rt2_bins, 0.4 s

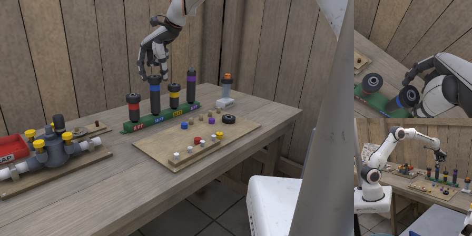R 648 488 969, 0 0 -100, 62 78 0, 15, tips -6 41 177, 48 92 178, 9 63 99, -14 59 88, -31 58 79. Base. Camera -270 280 1218, 90 12 -41, 13 -99 1

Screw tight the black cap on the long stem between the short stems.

0 128 128 128 128 128 128 254 137 132 128 122 123 127 128 128 128 128 128 128 128 128 128 128 128 128
